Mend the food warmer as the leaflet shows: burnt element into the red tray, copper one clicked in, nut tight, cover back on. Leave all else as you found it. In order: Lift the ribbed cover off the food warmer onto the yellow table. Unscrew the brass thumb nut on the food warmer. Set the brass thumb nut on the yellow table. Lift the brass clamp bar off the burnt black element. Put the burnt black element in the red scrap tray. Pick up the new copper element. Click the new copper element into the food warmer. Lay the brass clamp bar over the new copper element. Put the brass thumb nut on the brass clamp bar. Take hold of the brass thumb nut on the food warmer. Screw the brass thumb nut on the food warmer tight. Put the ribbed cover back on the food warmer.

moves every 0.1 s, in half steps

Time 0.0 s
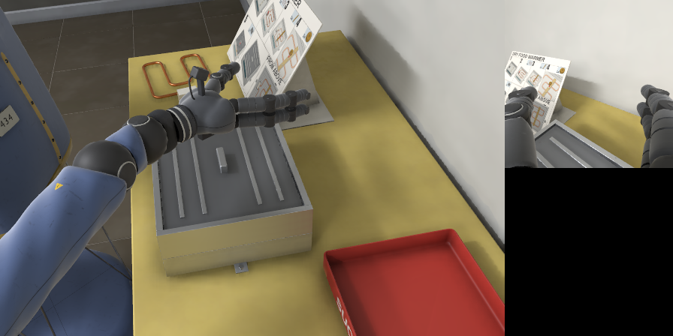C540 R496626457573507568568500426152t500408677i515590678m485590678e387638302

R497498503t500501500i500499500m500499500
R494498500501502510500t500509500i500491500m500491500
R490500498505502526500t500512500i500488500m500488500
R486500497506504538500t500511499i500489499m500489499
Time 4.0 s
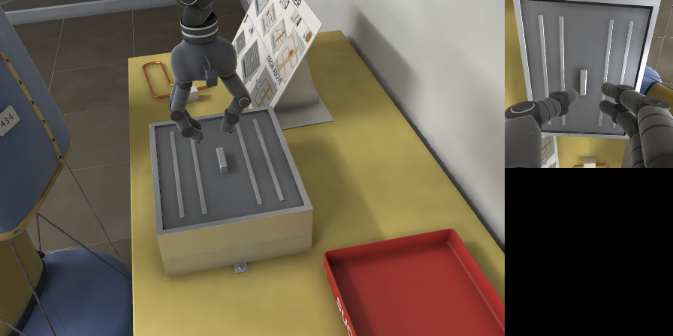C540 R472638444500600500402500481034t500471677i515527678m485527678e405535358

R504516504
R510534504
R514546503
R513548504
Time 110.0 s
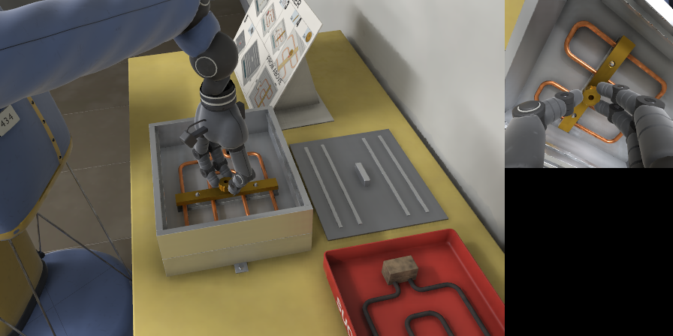C540 R478663433500600500440500580018t500480676i515520677m485519677e415554346

R497500500499596499500e506516492
R496500501499596499500
R496500501500594500500e506516492
R496500501500594500500
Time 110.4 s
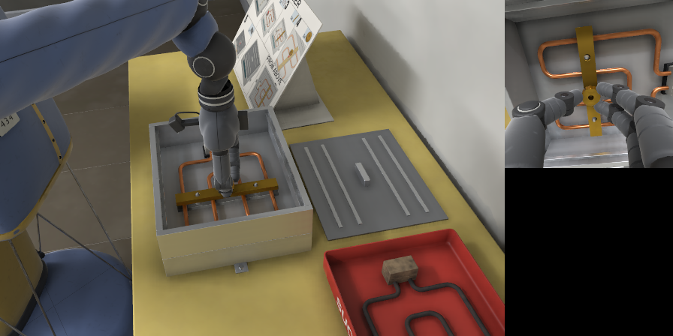C540 R477663433500600500507500600018t500480676i515520677m485519677e416557345

R496500501500594500500e506514492
R497500503500594500500e499500499
R496500504500594500500e497498500
R497498503500592500500
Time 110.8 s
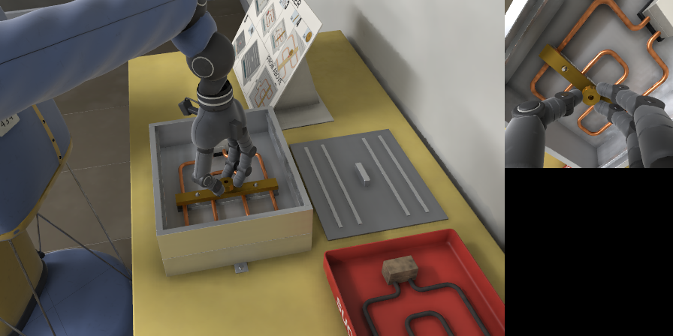C540 R477663433500600500570500571018t500480676i515520677m485519677e416557345

R497500503500592500500e506516492
R499500504500590500500t500510496i500492497m500493498e501502499
R499500504500584500500t500502500i500499500m500499500e499496501
R500498503500566500500t500499500i500501500m500501500
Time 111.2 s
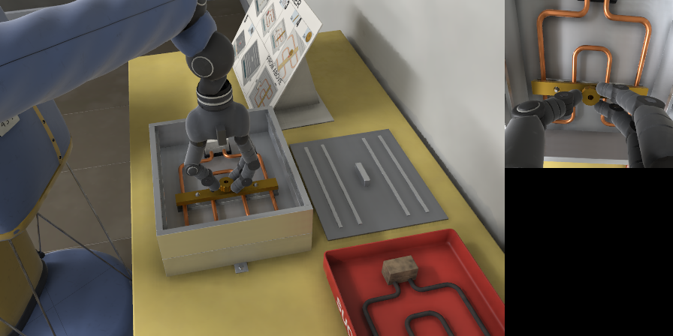C540 R476663433500600500599500512019t500479676i515520677m485519677e416558345

R499496501500534500500t500498500i500503500m500503500
R499496501500498500500t500497499i500504500m500504500
R499492501500460500500t500497500i500504500m500504500e494492500
R499490501500432500500t500498500e491488503
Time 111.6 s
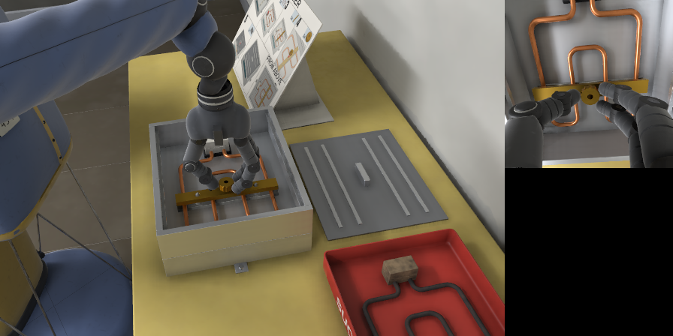C540 R477662433500600500599500511026t500475676i515524677m485523678e416557345

R499492501499416499500t500498500i500501500m500502500e493490501
R499496501499410499500t500498500m500502500e494494500
R500498500500408500500i500501500
R500498500500406500500e494492503
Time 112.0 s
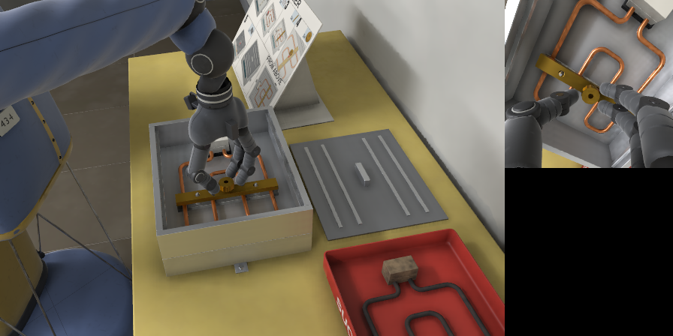C540 R477662433500600500571500570030t500473676i515526678m485526678e414555346

R501498501500406500500t500499500
R500496503500406500500e497490506
R500498503500406500500
R501498501499408499500e496490507
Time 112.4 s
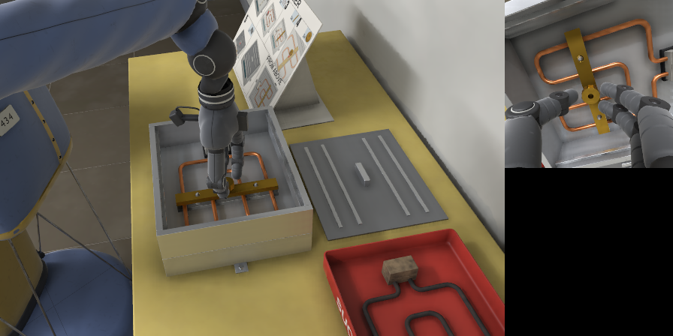C540 R477662433500600501508499600032t500472676i515526678m485526678e413552347

R501498501499406499500
R501496504500406500500e497490508
R500498503499406501500
R499498504499408499500e497488508
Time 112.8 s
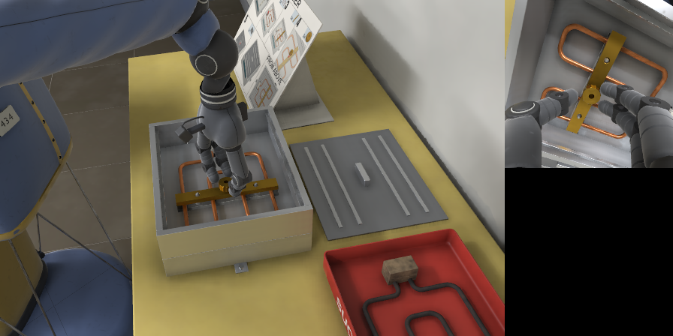C540 R478662433500600500440500580032t500472676i515527678m485526678e412549349

R499498504500406500500
R499496504500406500500e493488507
R499498504500408500500
R499496504499406499500e493488507
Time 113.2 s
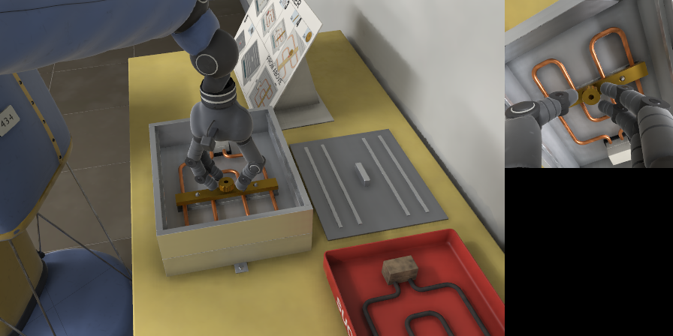C540 R478662433500600500402500522032t500472676i515527678m485526678e411546351

R499496504499406499500
R497496503500406500500e493486507
R497498503500406500500
R496498504500408500500e493488507
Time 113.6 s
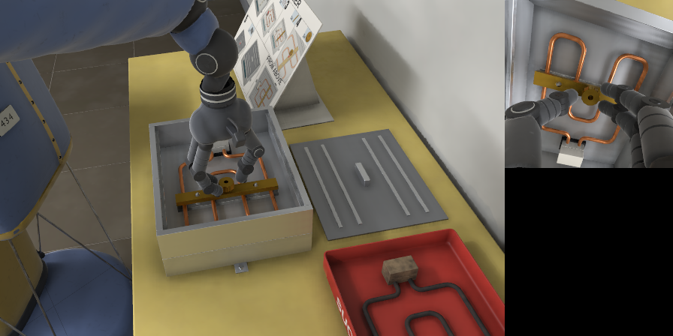C540 R478662434500600500412500452032t500472676i515527678m485526678e409542354

R496498504500406500500
R497498503500406500500e491486508
R497498503500406500500
R496496504500406500500
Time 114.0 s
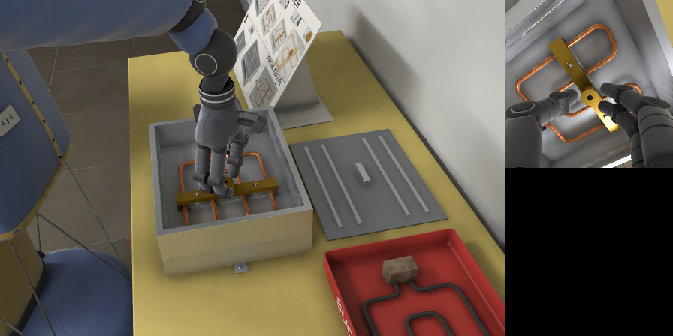C540 R477662434500600500465500406032t500472676i515527678m485526678e407539356

R494496503500408500500e491486508
R496498501500408500500
R496498501500406500500
R496500501500406500500e491486511
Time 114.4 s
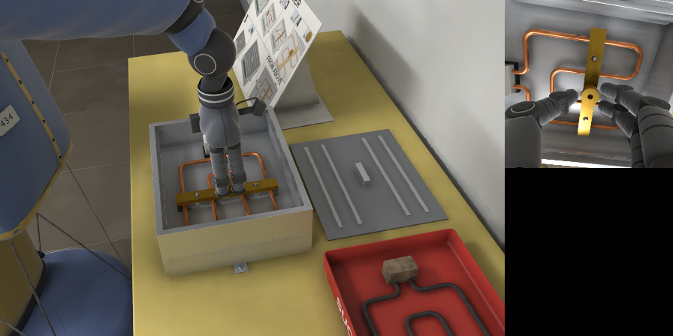C540 R477662434500600500535500406032t500472676i515527678m485526678e406535358

R496500501499408499500t500503500i500498500m500498500
R497500503499414499500t500511500i500489500m500490500e512524480
R499500501500424500500t500502500i500500501m500500501e528554457
R499504499501454501500t500504498i500497499m500497499
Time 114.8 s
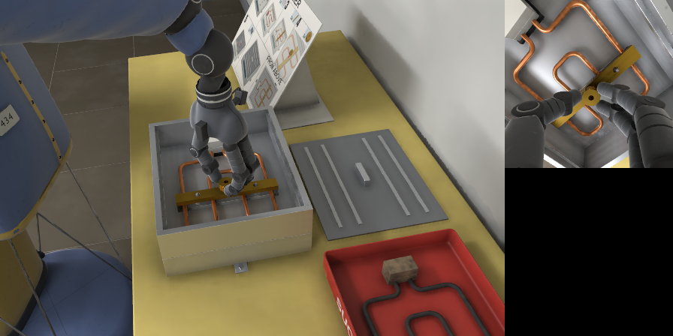C540 R476662434501600500584499446022t500477677i515522678m485522678e407538356

R499500501500484500500t500509495i500494497m500493497
Rt500515494i500489496m500488496
R497496503t500512495i500492497m500492497
R499496501500504500500t500511496m500492497
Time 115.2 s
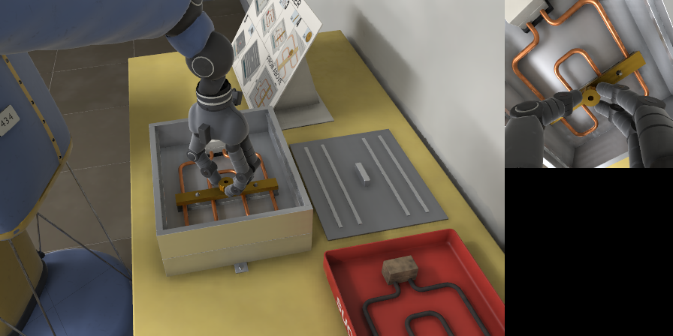C540 R476663434501600500588500453019t500479675i515520677m485520677e407539355

R500496503500528500500t500513495i500491497m500490497
R500496503500558500500t500511496i500493498m500492497
R500496503500580500500t500514495i500490497m500489497
R500496503500590500500t500518493i500487496m500487496e510518490
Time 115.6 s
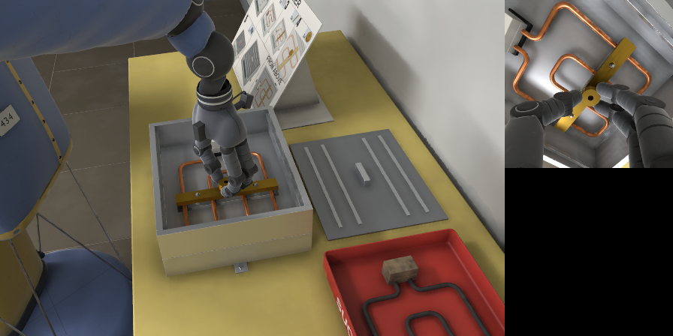C540 R476663434500600500564500423018t500479675i515520677m485520677e409542353

R500496503500592500500t500520492i500486495m500485495
R500496503500594500500m500486495
R501496501500594500500t500520492i500485495m500485495e509518489
R501496501500594500500
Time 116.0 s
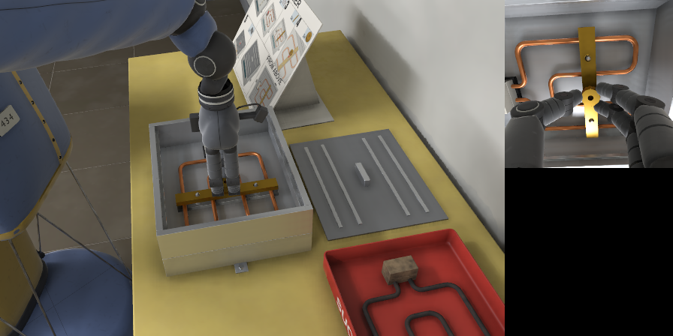C540 R477663434500600500499500400017t500479675i515520677m485519677e411545352

R501496501500596500500e507516490
R503496500500594500500
R501496499499594499500
R501496499499594499500e506516489
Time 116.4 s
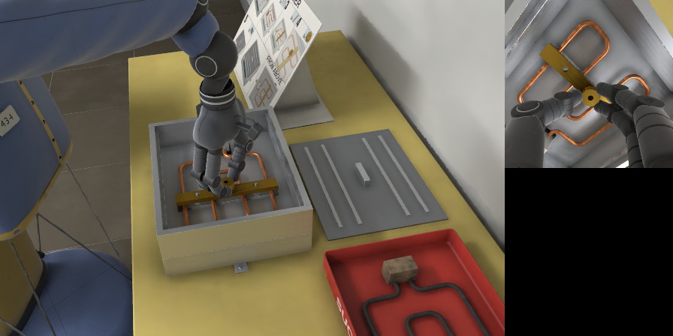C540 R477663434500600500433500426017t500479676i515519677m485519677e413549350

R501496499500594500500
R501496499500592500500e506516489
R501496499500594500500
R499496499499596499500e504514490
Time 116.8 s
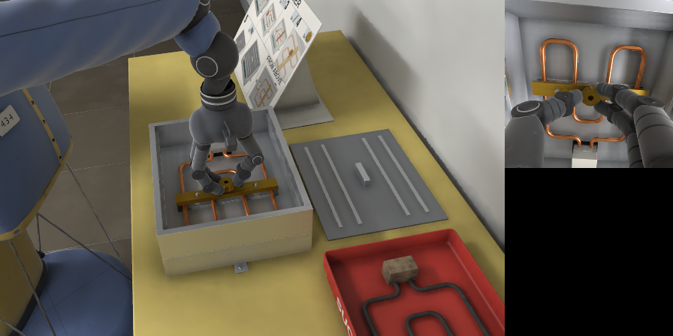C540 R478663434500600500401500488017t500480676i515520677m485519678e414552348

R499496499499594499500
R499496499500592500500e504514490
R499496499500592500500
R499496499499594499500e504514490
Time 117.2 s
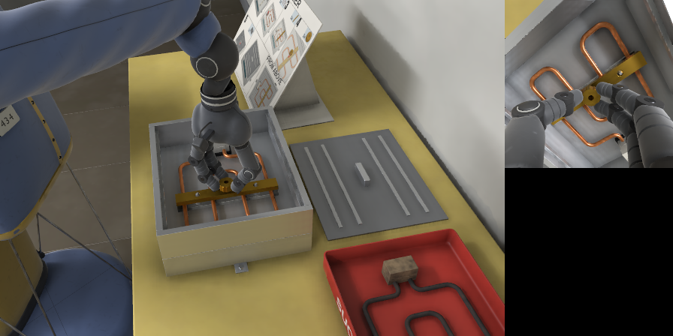C540 R478663433500600500417500556017t500480676i515520677m485519678e415555347

R497496500499594499500
R497496500500594500500e503514492
R497496500500594500500
R496496501500594500500
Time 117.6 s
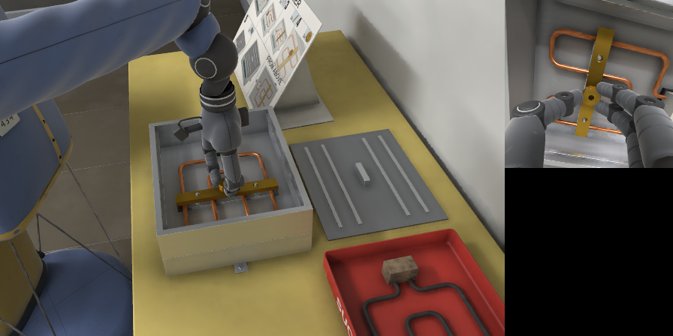C540 R477663433500600500475500597017t500480676i515520677m485519678e416557345

R496496501500594500500e503512492
R496496501499592499500e493486504
R496496504499590499500e489478508
R497496503500590500500
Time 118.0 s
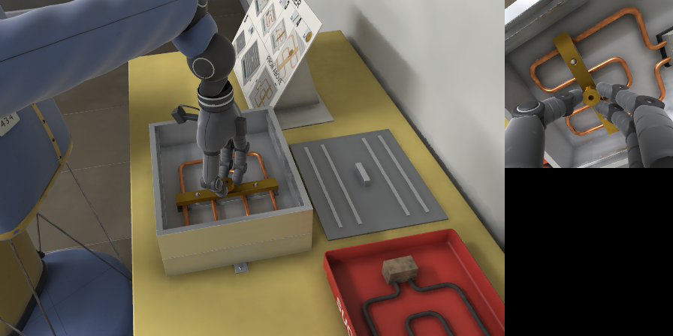C540 R477663433501600500543500590017t500480676i515520677m485519678e415556345

R497496503500592500500e503508494
R497496503500592500500
R499496504500594500500e506512494
R499496504500590500500t500511496i500491497m500492497e497498500
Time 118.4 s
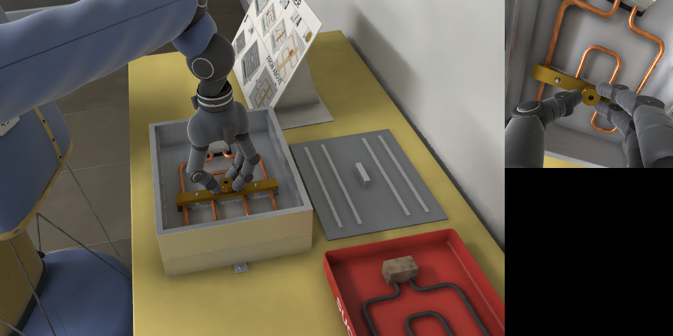C540 R476663433500600500592500540017t500480676i515520677m485519678e416558344

R499496504500582500500t500501500i500499500m500499500e497494503
R500496503500562500500t500499500i500501500m500502500
R499494501500530500500t500498500i500503500m500503500
R499492501500494500500t500498499i500504500m500504500
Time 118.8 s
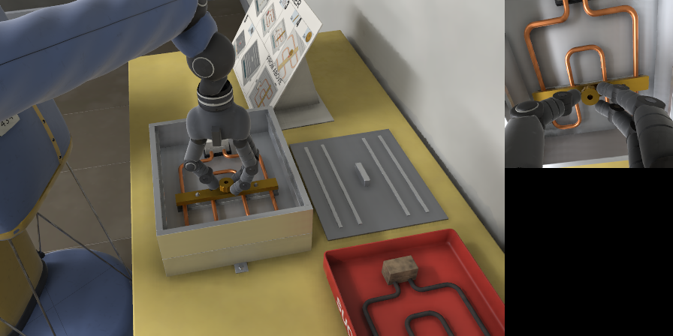C540 R476663433500600500600500496022t500476677i515522678m485521678e416557345

R499490501499456499500t500498499i500504500m500504500e493492501
R499490501499430499500t500498499e491488503
R499494501500414500500i500501500m500502500e493490501
R499498501500408500500t500498501i500501500m500502500
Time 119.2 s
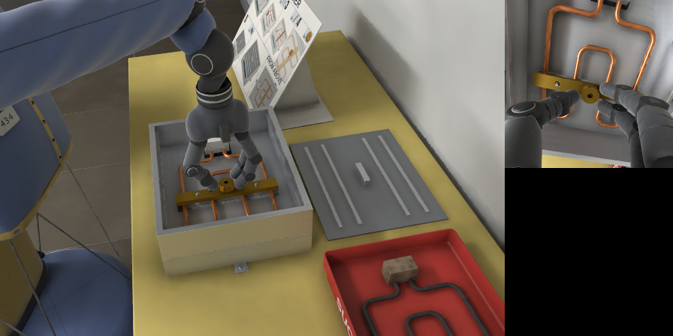C540 R476662433500600500591499542028t500474675i515525678m485525678e414555346

R500498500500406500500e494492503
R500498500499406501500
R500496503499406499500t500499500m500501500
R500498503500406500500e494490503
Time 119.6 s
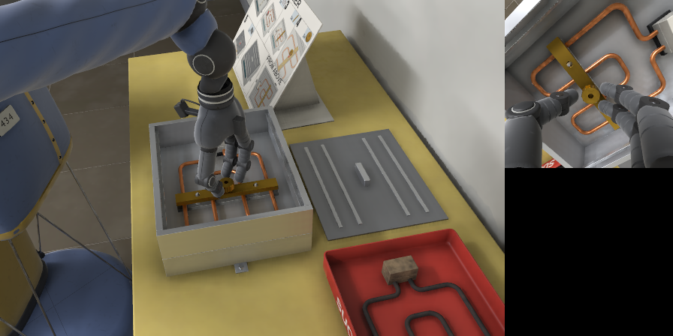C540 R477662433500600500541500591031t500473676i515526678m485526678e413553347

R501498501500406500500
R501496501499408499500e496490507
R500498503499408499500
R500498503500406500500e494488508
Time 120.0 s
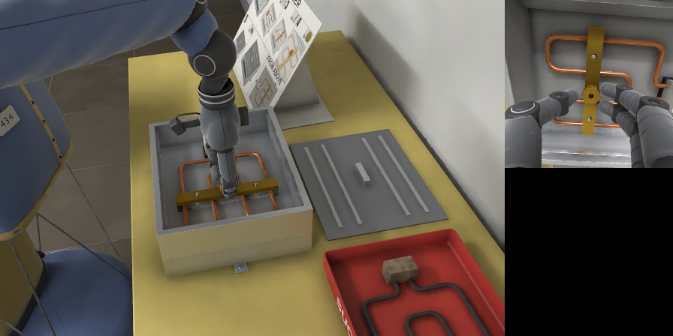C540 R477662433501600500472500596032t500472676i515526678m485527678e412550348

R500496503499406501500
R501496504500408500500
R500498506500406500500e494490506
R497498503499406499500
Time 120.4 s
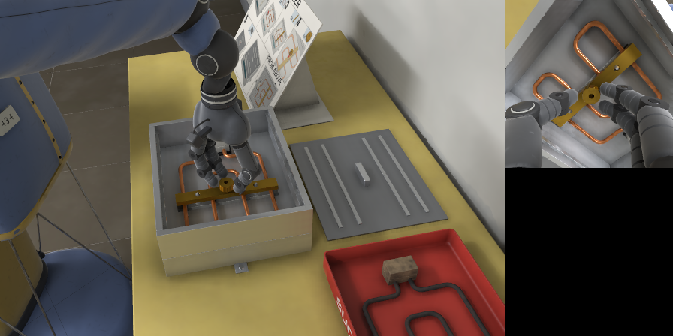C540 R478662433500600500416500554032t500472676i515526678m485527678e411546351

R497496503499406499500e494486508
R499496504500406500500
R499498504500408500500e494488508
R497500503500408500500
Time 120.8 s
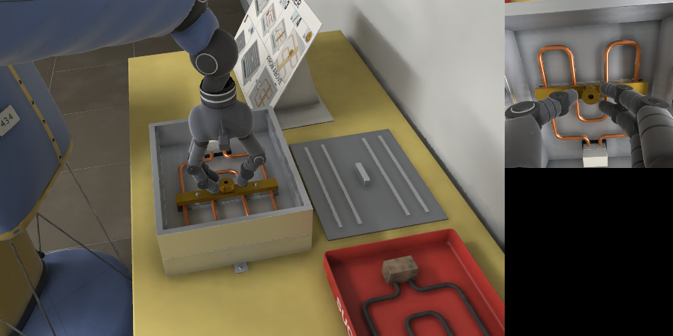C540 R478662434500600500401500485032t500472676i515526678m485527678e410543353

R496496504500406500500e493486507
R496496504500406500500
R497496506500406500500e493486510
R497498503500406500500
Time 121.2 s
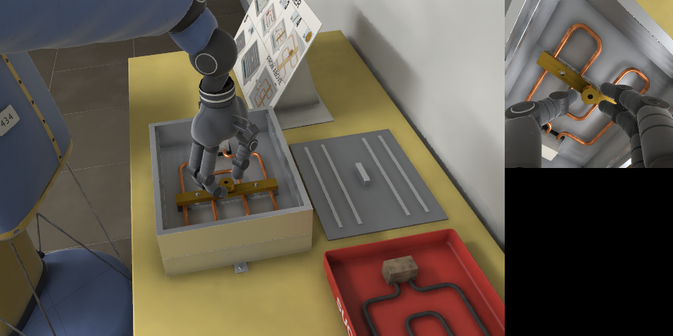C540 R477662434500600500435500424032t500472676i515526678m485527678e408539356

R497498503500406500500e491486508
R496498501500408500500
R494498503499408499500
R496498501500406500500e490486510
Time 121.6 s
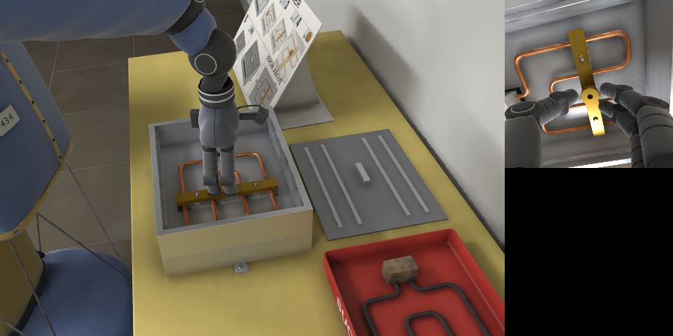C540 R477662434500600500501500400032t500472676i515526678m485527678e406536358

R497496503500406500500
R497498503500404500500
R496502501500404500500t500504500i500496500m500495500
R496502501500414500500t500508500i500493500m500493500e515528475
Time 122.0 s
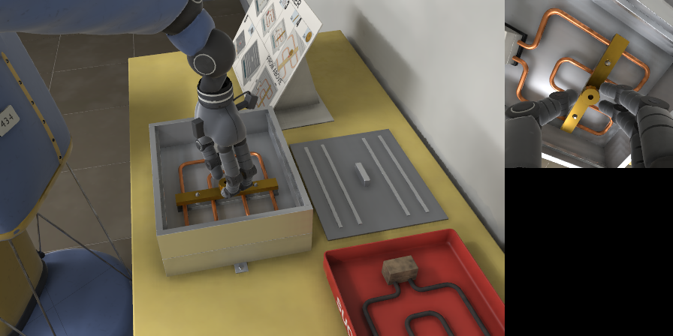C540 R476662434500600500567500426030t500473676i515525678m485526678e404533361

R497500500500430500500t500506499i500496499m500496499e523548461
R499502499500460500500t500502500i500500501m500499500
Rt500504499i500497499m500497499
Rt500513495i500491497m500491497
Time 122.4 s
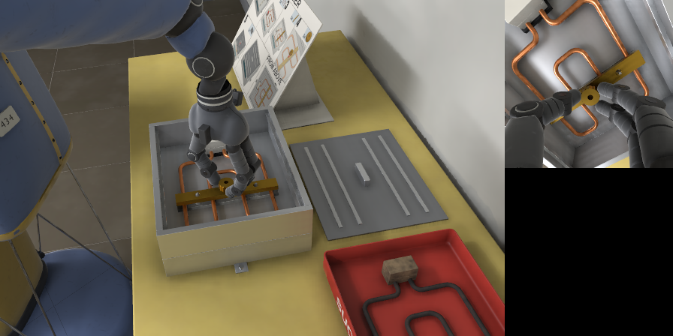C540 R476663434500600500588500452022t500477676i515522678m485521678e407538356

Rt500521492i500484494m500484495
R500496503500508500500t500521491i500483494m500483494
R500496503500534500500i500483494m500483494
R500496503500562500500t500521491m500484494
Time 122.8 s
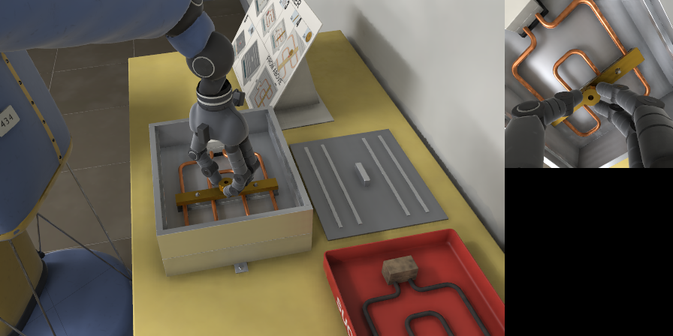C540 R476663434500600500582500442017t500480676i515520677m485519677e407539356

R501496504500582500500
R501496504500590500500e512516489
R503496503500594500500
R501496501499594499500
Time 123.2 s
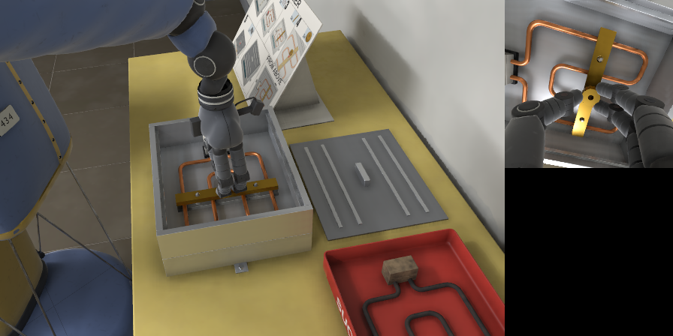C540 R477663434500600500530500405017t500480676i515520677m485519677e410542353

R501496501499596499500e506516489
R501496501500594500500
R503496500501594499500
R501496499501594499500e507518487
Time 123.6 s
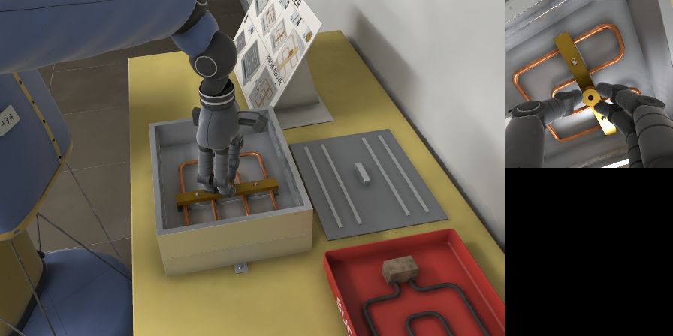C540 R477663434500600500460500409017t500480676i515520677m485519677e411547351

R501496499500594500500
R501496499500594500500
R501496499499594499500e506516492
R501496499499594499500
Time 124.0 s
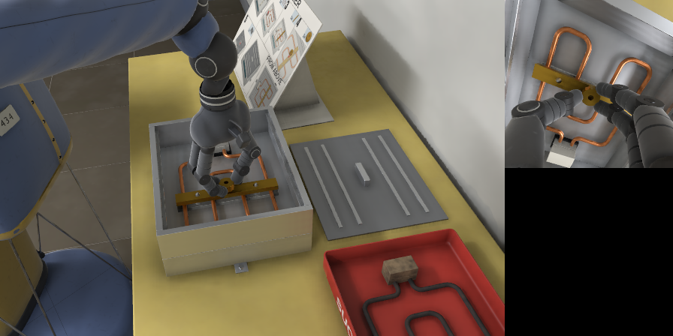C540 R478663434500600500410501457017t500480676i515520677m485519677e413549349

R501496499500594500500e506514492
R500496497500594500500
R499496499500594500500
R499496499500594500500e504516490
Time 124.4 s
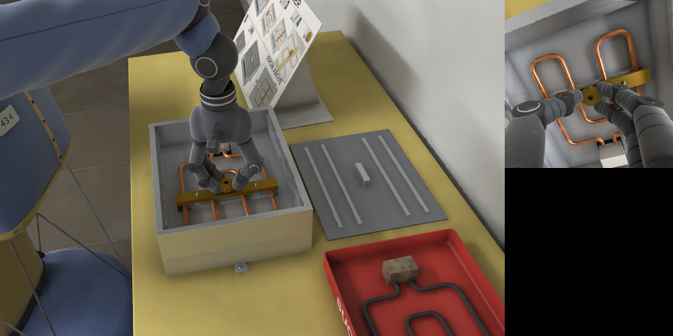C540 R478663433500600500404500528017t500480676i515520677m485519677e414553347

R499496499500592500500
R497496500500594500500e504514493
R497496500500594500500
R497496500499592499500
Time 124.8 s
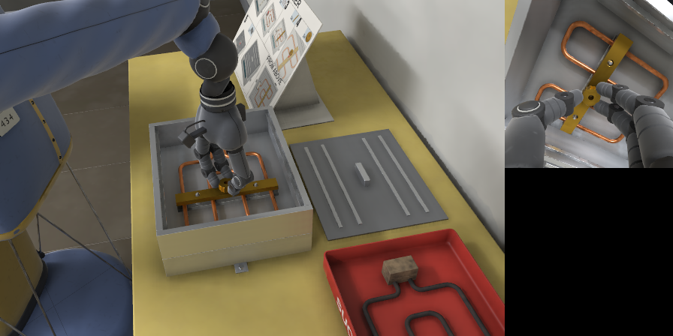C540 R478663433500600501445500584017t500480676i515520677m485519677e415555346

R497496500500594500500e504512493
R496496501500596500500
R496496501500592500500
R496496501500592500500e504514493
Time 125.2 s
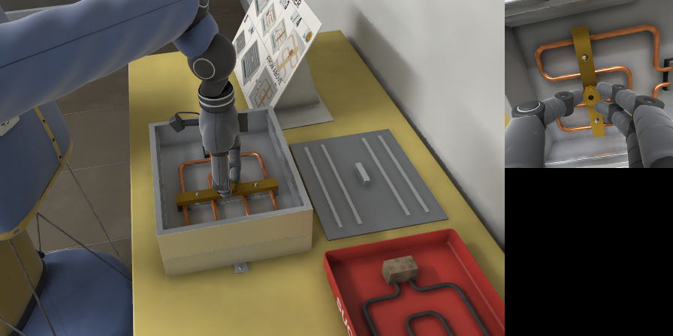C540 R477663433500600500513500599017t500480676i515520678m485519677e416558344

R496496501500590500500e496496501
R496496504500588500500e489480508
R497494503500590500500
R497494503500590500500e503506497
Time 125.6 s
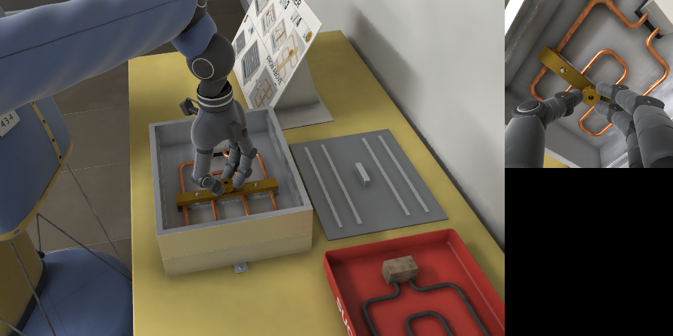C540 R476663433500600500573500568017t500480676i515520678m485519677e415556345

R499496504500592500500
R499496504500590500500t500511496i500491497m500492497e496488504
R499494504500582500500t500501500i500500501m500501500e487476510
R499494504499558499500t500499500i500502500m500502500
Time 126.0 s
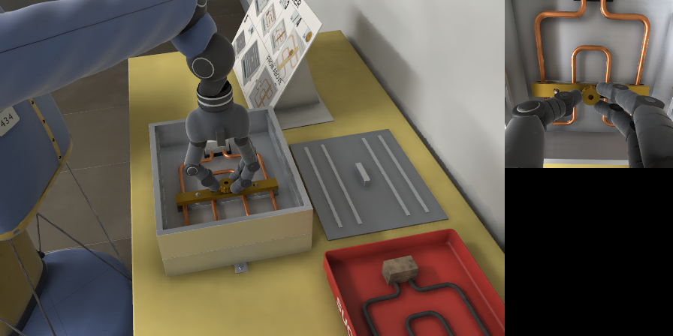C540 R476663433500600500600500508019t500479676i515521678m485520677e415554346

R500494503500526500500t500498500i500503500m500503500
R500492500500490500500t500497499i500504499m500503500
R499490501500454500500t500497499m500503500e492490500
R499490501500428500500e490486501
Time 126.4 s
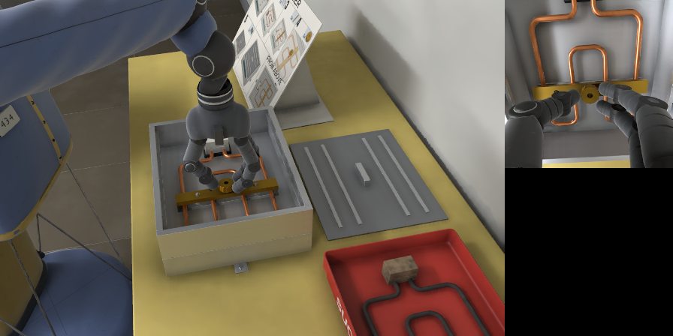C540 R476662433500600500599500512026t500475676i515525678m485523678e414553347

R499494501500414500500t500498500m500502500e493490501
R499498501500408500500i500501500m500502500
R499498501500406500500t500499501e494492503
R500498500499406499500t500499501i500501501
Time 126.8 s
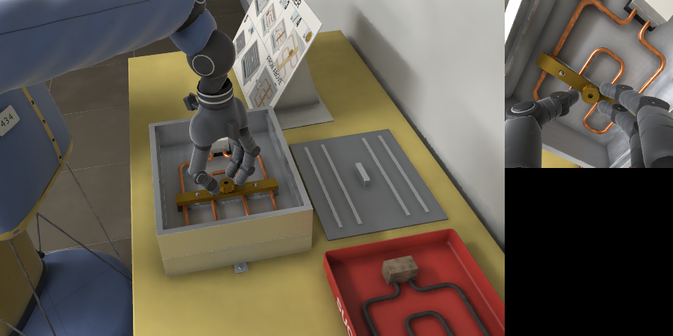C540 R477662433500600500569500572030t500473676i515526677m485525678e412550348

R500496500499406499500m500501501e494488506
R501498501500406500500
R500498503500406500500m500501500e494488508
R501498501500406500500
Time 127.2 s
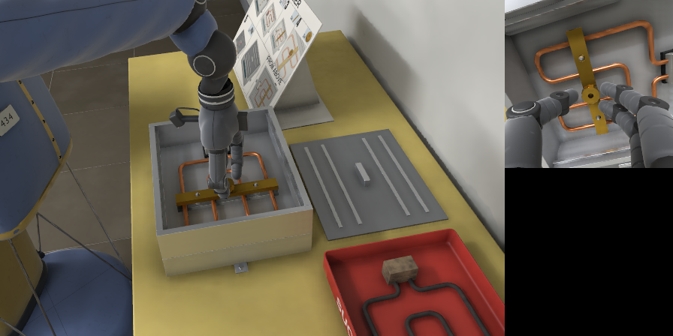C540 R477662433500600500504500600032t500472677i515527678m485526678e411547350

R500496503499410499500e503504500
R500498503499414499500
R500498503500412500500
R501496504499408501500e497490508
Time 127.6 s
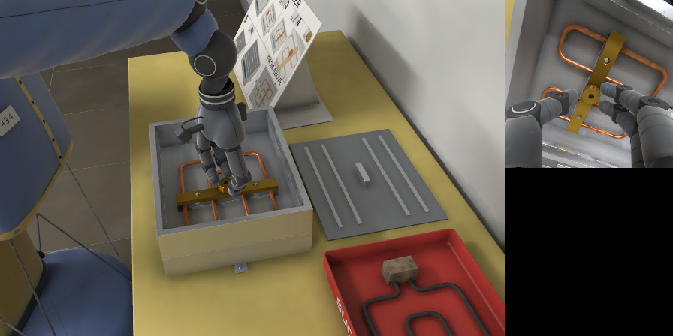C540 R478662433500600500441500580032t500472677i515527678m485527678e411547350

R500498506497406500500
R499498504499406499500e493486510
R497496503500408500500
R497496503500406500500e493486507
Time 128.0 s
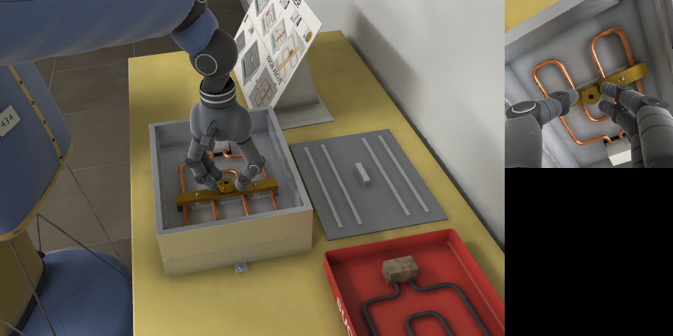C540 R478662433500600500402500522032t500472677i515527678m485527678e409543353

R499498504500406500500
R499498504500406500500e494486508
R499498504500408500500
R496496504500406500500e493486510
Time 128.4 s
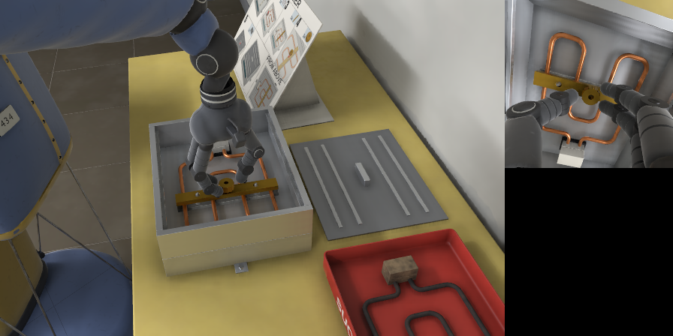C540 R478662434500600500412500453032t500472677i515527678m485527678e408539355

R496498504500406500500
R496496504500404500500e490486510
R496498501500404500500
R496498501500404500500
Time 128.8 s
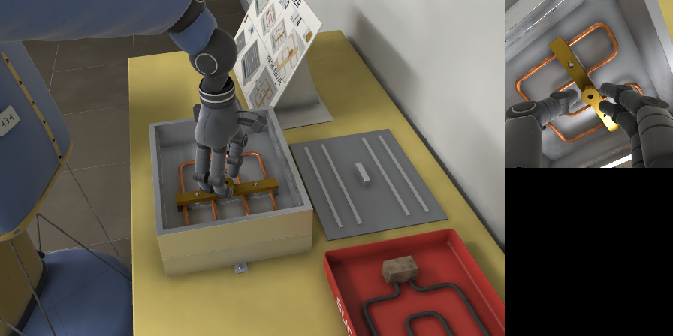C540 R477662434500600500466500406032t500472677i515527678m485527678e406536358

R497496503500406500500e491484511
R497496503499406499500
R494498503499406499500
R494500503500404500500e493486510
